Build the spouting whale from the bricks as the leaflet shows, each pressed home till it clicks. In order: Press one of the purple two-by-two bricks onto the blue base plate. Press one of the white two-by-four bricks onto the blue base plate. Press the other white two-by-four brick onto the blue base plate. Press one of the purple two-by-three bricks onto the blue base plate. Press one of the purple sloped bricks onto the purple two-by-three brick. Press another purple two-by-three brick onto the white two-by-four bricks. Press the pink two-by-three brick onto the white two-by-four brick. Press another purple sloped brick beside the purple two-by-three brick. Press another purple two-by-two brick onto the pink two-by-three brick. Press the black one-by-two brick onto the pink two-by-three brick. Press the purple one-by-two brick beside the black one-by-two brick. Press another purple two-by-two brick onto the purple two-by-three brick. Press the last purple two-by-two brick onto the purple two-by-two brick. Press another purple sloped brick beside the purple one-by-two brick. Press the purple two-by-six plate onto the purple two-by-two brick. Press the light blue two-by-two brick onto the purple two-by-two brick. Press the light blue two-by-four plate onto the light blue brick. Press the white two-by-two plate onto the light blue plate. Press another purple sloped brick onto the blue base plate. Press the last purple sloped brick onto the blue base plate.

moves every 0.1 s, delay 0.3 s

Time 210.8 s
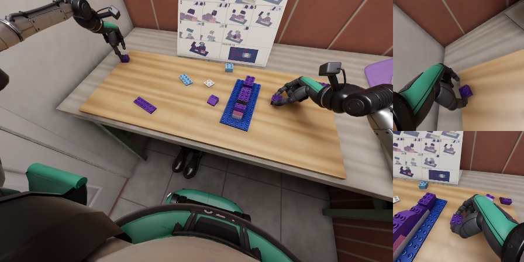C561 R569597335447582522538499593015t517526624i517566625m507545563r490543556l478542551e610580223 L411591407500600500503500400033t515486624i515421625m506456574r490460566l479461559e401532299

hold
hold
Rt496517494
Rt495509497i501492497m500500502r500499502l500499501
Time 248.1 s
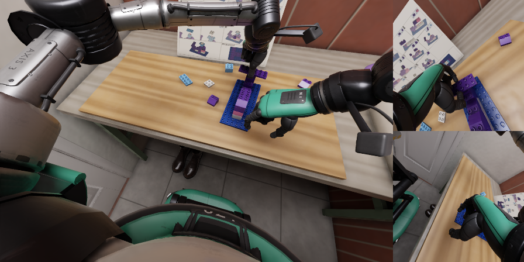C561 R541583296500600500408500539033t515514625i515580625m506543574r490540566l479539560e622558232 L546585355498600495462494408015t517474607i518432608m506455565r490457557l478459552e454528316

L499503498
L501505499
L501505499
L500503500
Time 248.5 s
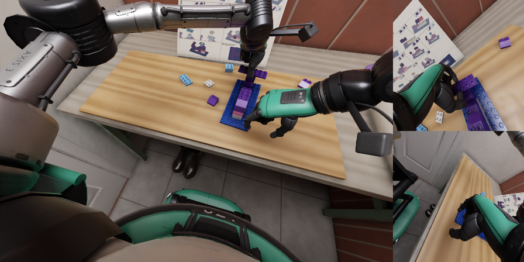C561 R541583296500600500408500539033t515514625i515580625m506543574r490540566l479539560e622558232 L546585355504600494463496407015t517474607i518432608m506455565r490457557l478459552e451529317

L500503500i500504498l501500501
Lt501495498i500505498m500500499l501500500
Li500506498r500500499l500499499
L499502500500500500500t502493498m500500498
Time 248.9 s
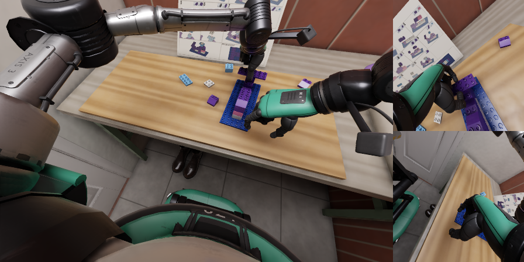C561 R541583296500600500408500539033t515514625i515580625m506543574r490540566l479539560e622558232 L546586355504600494462496407015t517474607i518432608m506455565r490457557l478459552e451530317

R500500500 Li501507498
Lt501492497i501508497
Lr500499499
Lt501494498i501506498
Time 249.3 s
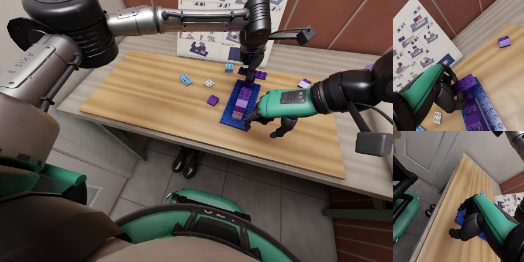C561 R541583296500600500408500539033t515514625i515580625m506543574r490540566l479539560e622558232 L546586355504600494462496408015t517474606i517432607m506455563r490457556l478458551e451530317

L500501499t500498500i500502500r499500500
L500500499t500501500i500499500r500501501
Lt500502500
L499499500t500503500i500498500
L499494499503501502500i500498500
L499490499506501504500
L500492499505501504500t500501500m500501504r500500502l500501501
Lm500500506l501502505
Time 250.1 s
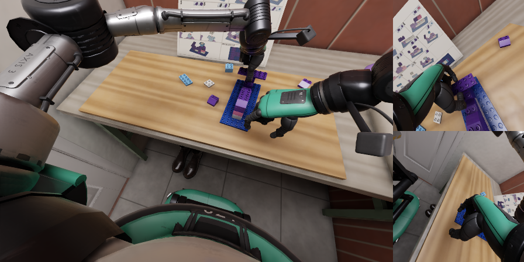C561 R541583296500600500408500539033t515514625i515580625m506543574r490540566l479539560e622558232 L546586355504600494462496407019t517476606i517430607m506455563r490458557l478458551e451530317

Lm500500506r500502506l500501503
L499500500m500500506l501502503
Lt500497500i500502500m500501506r500501506l501501505
Lt501492500i501508500
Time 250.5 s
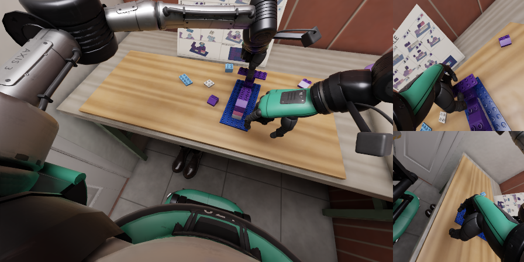C561 R541583296500600500408500539033t515514625i515580625m506543574r490540566l479539560e622558232 L545584355499600500461500408020t517477606i517429607m506456568r490458559l478460554e452528317

Lt501489500i501511501l500500503
Lt500491500i500507501
Lt500494500i500505500
Lt500505499i501502498m500500499
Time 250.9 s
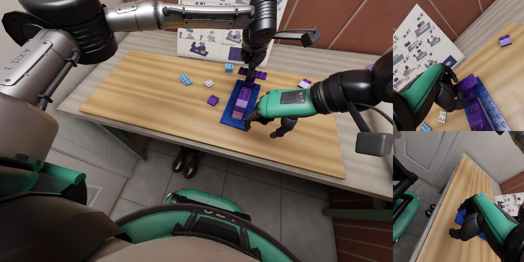C561 R541583296500600500408500539033t515514625i515580625m506543574r490540566l479539560e622558232 L545584355500600500461500408009t518471606i518436608m506457574r490460566l479461559e452528317

Lt500506500i500502500m500499500
Lt499500500i500501500
Lt500497500
Lt500496500
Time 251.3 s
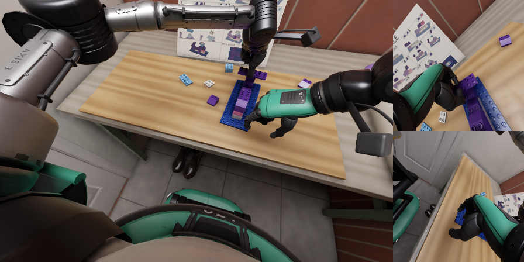C561 R541583296500600500408500539033t515514625i515580625m506543574r490540566l479539560e622558232 L545584355500600500461500408006t518470606i518441607m506457574r490459566l479461560e452528317

Lt500499499i500502499
Lt501497498i501505498m500500498r500500498l500500498
Lt501500500i500501500m500501500r500501500l501500500
Lt500498499i500502499m500500499r500500499l500500499
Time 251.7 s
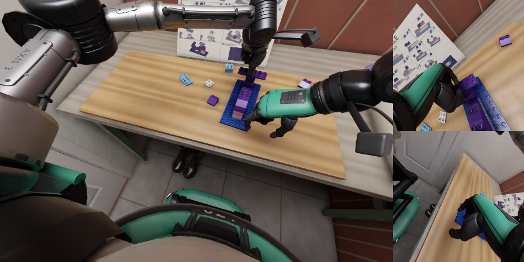C561 R541583296500600500408500539033t515514625i515580625m506543574r490540566l479539560e622558232 L545584355500600500461500408003t517467606i518441608m506456574r490459566l479461560e452528316

Lt499500501i499497501m500500501r500500501l500500501
L500500500
Lt500500501
L500503500498500501500
L500506500495500502500
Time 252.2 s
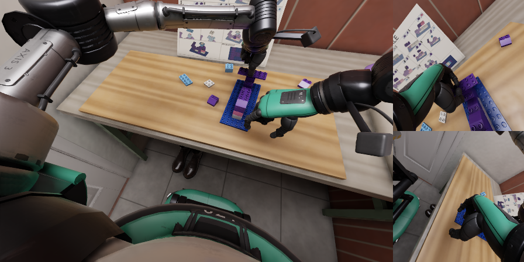C561 R541583296500600500408500539033t515514625i515580625m506543574r490540566l479539560e622558232 L545584355500600500461500408001t517465606i518442607m507456574r490460566l479461559e452528317

L500509500495500502500
L500512499i500500501
L500511498
L499509498502500499500e497500500
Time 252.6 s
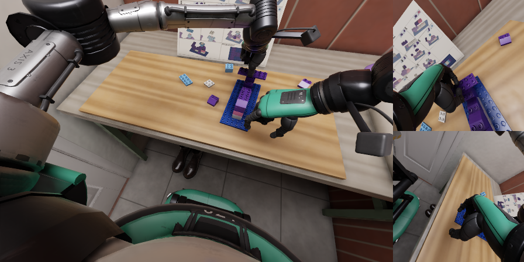C561 R541583296500600500408500539033t515514625i515580625m506543574r490540566l479539560e622558232 L545585355498600495461495408000t517464605i518441607m507456574r490460566l479461560e453529317

L499509497507500497500t500499500i500500501
L498509496510501496500t500497499i500502500m500500498r500500498l500499498
L499509497507501497500t501494498i501505498m500500497r500500497l501500497
L499507499502500500500m500500497l501499497
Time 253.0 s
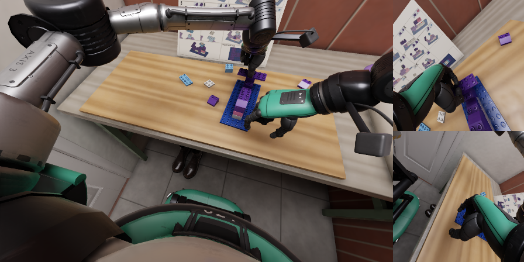C561 R541584296500600500408500539033t515514625i515580625m506543574r490540566l479539560e622558232 L546586355500600498461498408000t517464605i519442606m507456574r490460566l479461560e453529317

L500504501497500502500m500500497r500500497l501499497
L500499502495500502500t501500502i500501501m500500497r500500497
L501497502495500502500t500507505i499495503m500501503r500500502l500500502
L501496501496500502500t499508506r499499504l500500502
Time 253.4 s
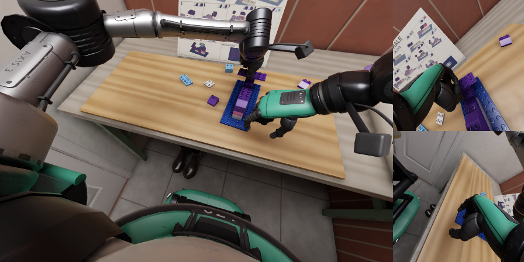C561 R541584296500600500408500539033t515514625i515580625m506543574r490540566l479539560e622558232 L545587355502600505461506408000t518459602i519446605m507456570r490460563l479460556e451529317

L500496500t499507504i499495503
Lm500499502r500500502l500500502
hold
hold
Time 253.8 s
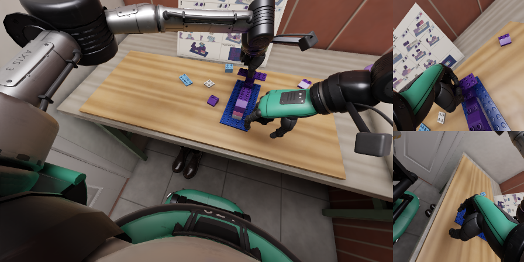C561 R541584296500600500408500539033t515514625i515580625m506543574r490540566l479539560e622558232 L545585355500600500461500408000t518464606i519442607m507457573r490459565l479460557e452528316

L500494500t500501499i499498499l500501501
L497488501t500506499i499492499
L484486504500504500500t499509498i498487500
R500498500 L468490508499509500500t499512501i498487500e466495500
R499488504500502500500 L454498511499513500500t499509502i499492500e452497497
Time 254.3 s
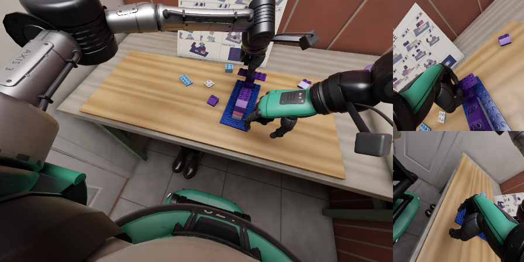C561 R541584296500600500408500539033t515514625i515580625m506543574r490540566l479539560e622558232 L545585355500600500461499408003t517467607i518441608m507456574r490460566l479460559e452528316

R498477511500506500500 L447504513499514501500t500505500
R496474527500512500500 L445506514498515501500
R496480540500517500500 L445508514498516501500
R495489549500520500500 L446508515498516501500
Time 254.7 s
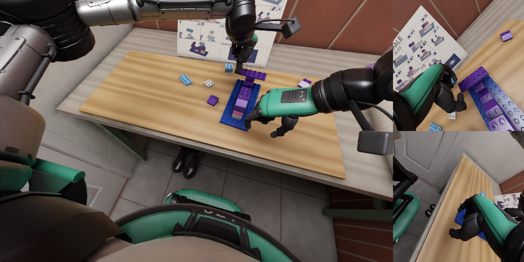C561 R541580297500600500409500541033t515514625i515580625m506543574r490540566l479539560e621557235 L531581358499600499449499414024t516480608i516426608m507456574r490460566l479461560e433526315

R495496551500520500500 L445508514498516501500e461504483
R495499552500520500500 L445508514499516501500
R495499552501520500500e480497533 L447508513499515501500
R495500552501520500500e479495532 L457511511499513501500
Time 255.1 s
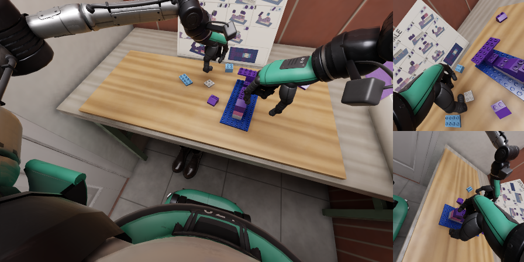C561 R539574311500600500419500559033t515514625i515580625m506543574r490540566l479539560e617558246 L511584363498600498433497426025t517481606i516425608m507456574r490460566l479461560e419529310

R495500552501520500500 L468511508499510501500
R495501553501520499500 L482511504500507501500
R495501553501520499500 L492508502
R495501552501520500500 L498505501500501501500
